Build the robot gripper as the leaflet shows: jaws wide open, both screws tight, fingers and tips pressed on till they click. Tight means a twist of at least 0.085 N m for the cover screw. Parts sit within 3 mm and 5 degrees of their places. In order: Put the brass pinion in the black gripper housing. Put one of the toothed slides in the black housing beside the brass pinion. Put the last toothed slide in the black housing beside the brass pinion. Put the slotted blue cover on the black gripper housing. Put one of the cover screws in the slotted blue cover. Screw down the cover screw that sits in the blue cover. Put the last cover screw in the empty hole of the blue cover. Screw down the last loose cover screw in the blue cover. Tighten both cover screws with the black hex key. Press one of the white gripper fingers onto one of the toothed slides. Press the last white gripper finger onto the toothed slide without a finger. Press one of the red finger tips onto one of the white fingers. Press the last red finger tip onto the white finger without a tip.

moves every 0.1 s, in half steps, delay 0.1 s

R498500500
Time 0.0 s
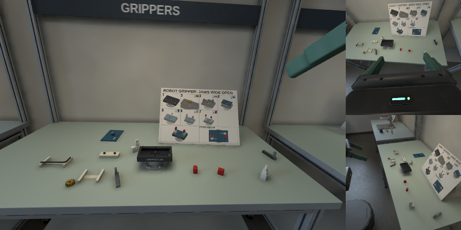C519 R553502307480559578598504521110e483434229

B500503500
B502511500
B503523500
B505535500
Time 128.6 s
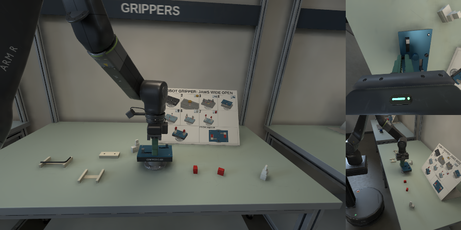C519 R485582378500600500495500600009e450455326

R498498499500588500500
R498498499500588500500
R500498500500588500500
R500498500502588500500
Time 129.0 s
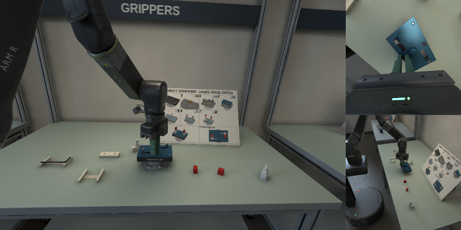C519 R485582378500600499554500584009e450455326

R500498500502588500500
R500498500502588500500
R500498500500588500500
R500498500500582500515
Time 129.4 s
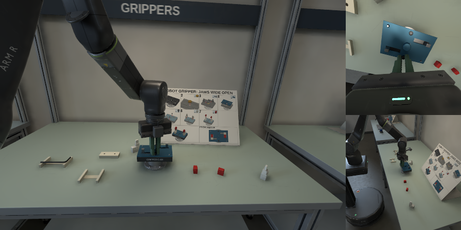C519 R485582378500600500595500532009e450455326

R500498500501550498507
R500498500501518498500
R500500498500502500500
hold
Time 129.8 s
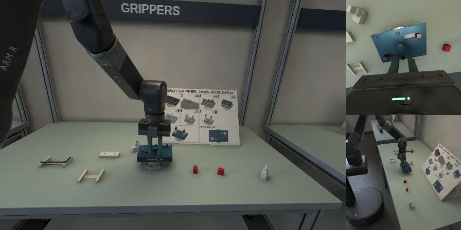C519 R485582378500600500600500493023e450455326

hold
hold
hold
R498498499500454500500
R498498499500410500500
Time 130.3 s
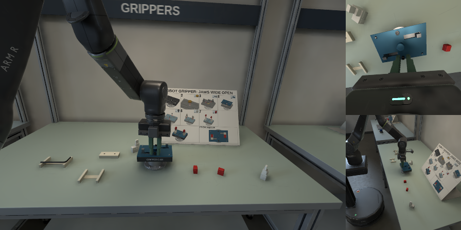C519 R485582378500600500600500498016e450455326

R500498498502394500500
R500498498502392500500
R500498498500392500500
R498498499500392500500
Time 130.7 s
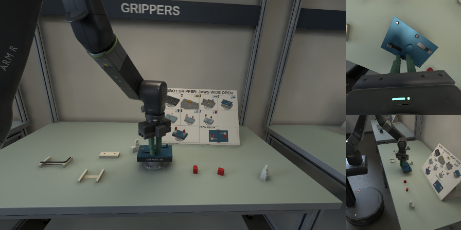C519 R485582378500600500571500571016e450455326

R498500499500394500500
R500498498500394500500
R500498498500392500500
R500498498500392500500
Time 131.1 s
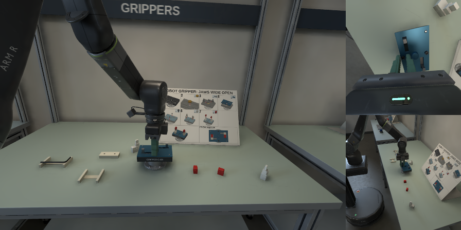C519 R485582378500600500497500600016e450455326

R498498499500392500500
R498498499500392500500
R500500498500394500500
R500500498500394500500
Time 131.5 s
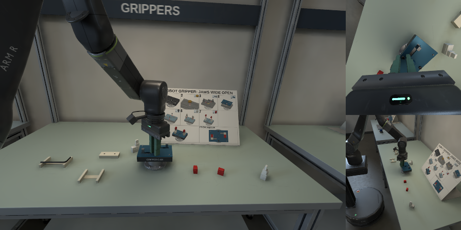C519 R485582378500600500432500573016e450455326

R500498498500392500500
R498498499500392500500
R498498499502392500500
R500498498502392500500
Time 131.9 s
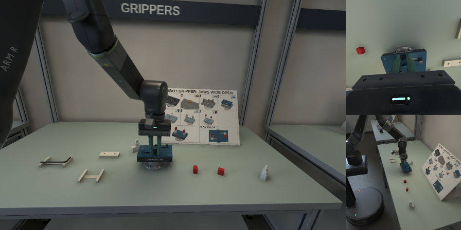C519 R485582378499600500401499490016e450455326

R500498498500394500500
R500498498500394498500
R498498499500392500500
R498498499500392500500
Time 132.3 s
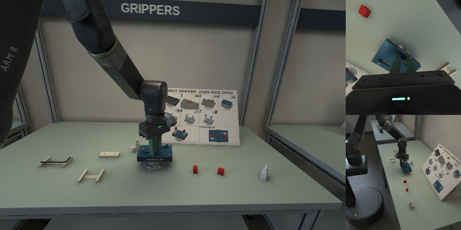C519 R485582378500600500440500420016e450455326

R500500498502394500500
R500500498502394500500
R500498498500392500500
R498498499500392500500
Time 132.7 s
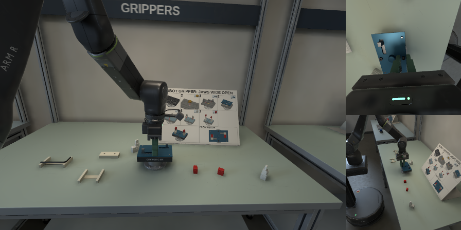C519 R485582378500600500517500401016e450455326

R498498499500392500500
R500498498500400500500
R500498498500438500500
hold
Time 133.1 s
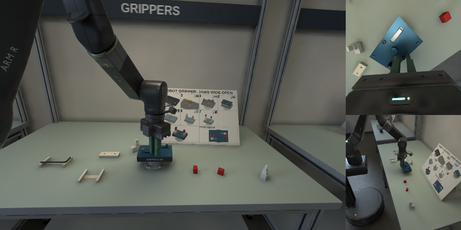C519 R485582378500600499580500440016e450455326

hold
R500498498502500500485
hold
hold
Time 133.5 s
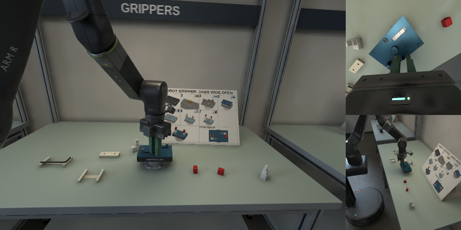C519 R485582378500600500582500443016e450455326

hold
hold
hold
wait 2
R500500498500546500500
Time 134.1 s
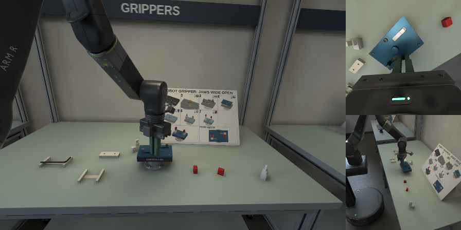C519 R485582378500600500582500443009e450455326

R500500498500592500500
R500500498500606500500
R498500499500606500500
R498500499500606500500
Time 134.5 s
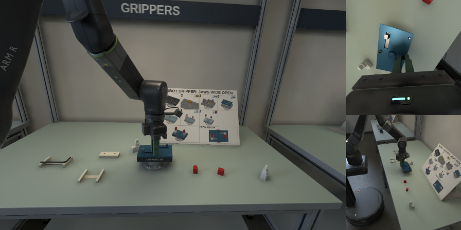C519 R485582378500600500531500405009e450455326

R498500499500608500500
R498500499500608500500
R498500499500608500500
R498500500500608500500
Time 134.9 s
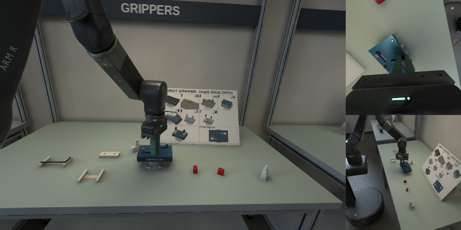C519 R485582378500600500461500408009e450455326

R498500500500606500500
R498500500500606500500
R500500500502608500500
R500500500502608500500
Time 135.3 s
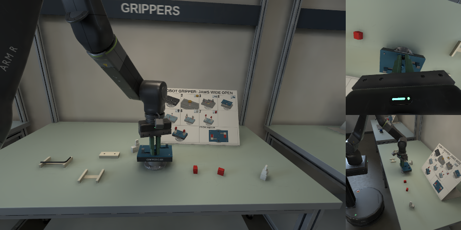C519 R485582378500600499403500476009e450455326

R500500500502608500500
R500500500500608500500
R500500500500606500500
R500500500502606500500
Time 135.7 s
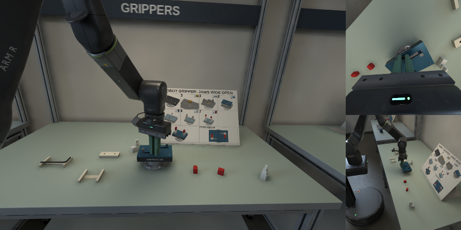C519 R485582378500600499416500555009e450455326

R500500500502608500500
R500500500502608500500
R500500500502608500500
R502500500500608500500
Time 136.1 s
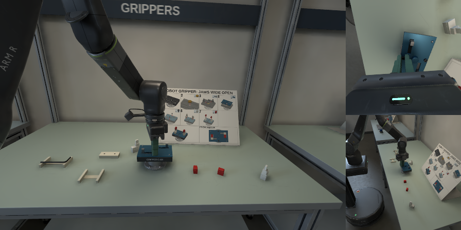C519 R484582378500600500483500598009e450455326

R502500500500606500500
R502500500501606498500
R501500498501608498500
R501500498500608500500
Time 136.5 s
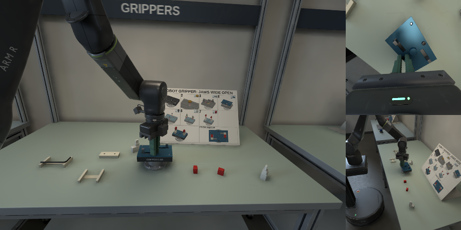C519 R485582378500600500560500580009e450455326

R500500498500608500500
R500500498500608498500
R500500498500600500515
R500500498500562500507
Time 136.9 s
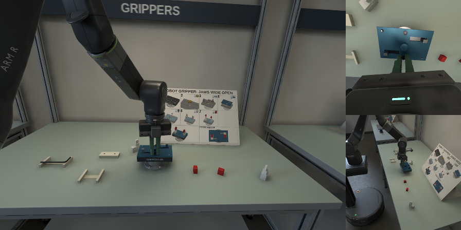C519 R485582378500600499599500511009e450455326

hold
R500498498
hold
hold
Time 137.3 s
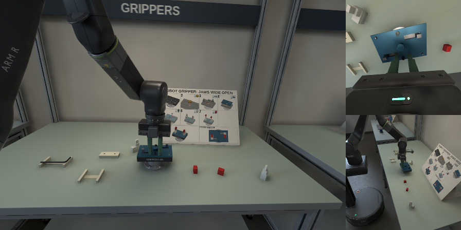C519 R485582378500600499600500493024e450455327

hold
hold
hold
hold
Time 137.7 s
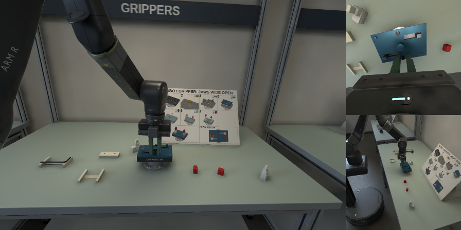C519 R485582378500600499600500494016e450455326

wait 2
R500500498502456500500
R500500498502410500500
R500498498500394500500
R498498499500392500500
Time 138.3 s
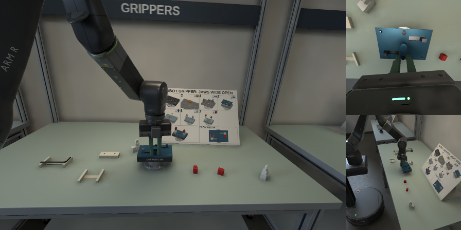C519 R485582378500600500596500527016e450455326

R498498499500392500500
R498498499500392500500
R500498498500392500500
R500498498500394500500
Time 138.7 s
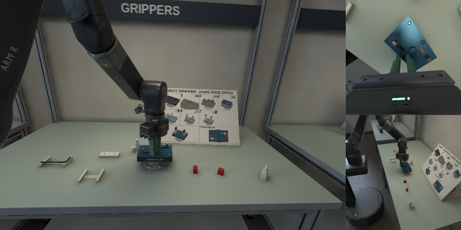C519 R485582378500600500546500589016e450455326

R500498498500394500500
R500500498500392500500
R498500499500392500500
R498498499500394500500
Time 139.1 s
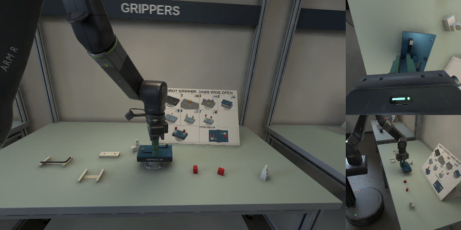C519 R485582378500600500467500594016e450455326

R500498498500394500500
R500498498500392500500
R500498498500392500500
R498498499500392500500
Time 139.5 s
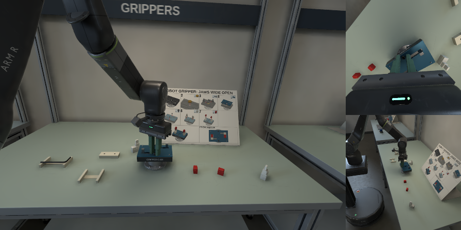C519 R485582378500600500408500540016e450455326

R498498499500392500500
R500500498500392500500
R500500498500394500500
R500498498502394500500
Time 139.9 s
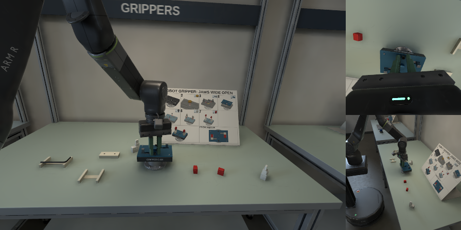C519 R485582378500600500408500460016e450455326

R498498499502392500500
R497498497500392500500
R500498498500392500500
R500498498500394500500
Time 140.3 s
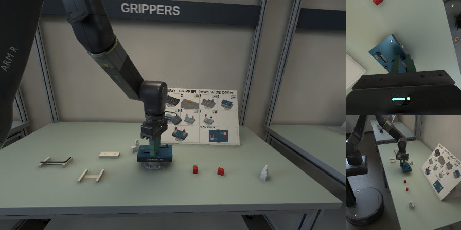C519 R485582378500600500467500406016e450455326

R500498498500394500500
R498498499500392500500
R498500499500392500500
R500500498502400500500
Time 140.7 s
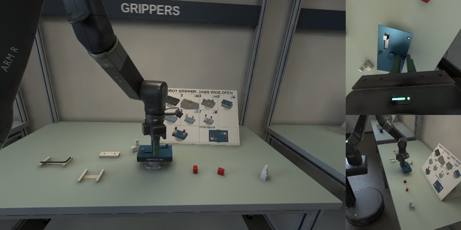C519 R485582378500600499546500411016e450455326

R500498498502438500500
hold
R498498499500498500500
R500498498500500500484
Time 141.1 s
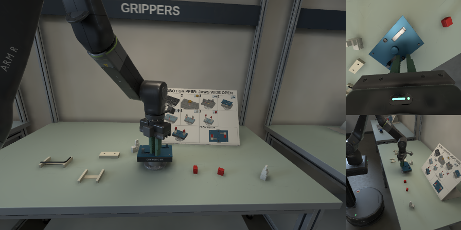C519 R485582378500600500582500443016e450455326

hold
hold
hold
hold
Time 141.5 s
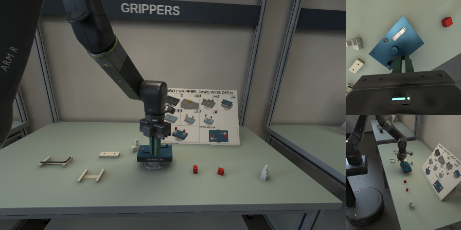C519 R485582378500600500582500443009e450455326

hold
R500500498500546500500
R500500498500592500500
R500500498500606500500
R498500499500606500500
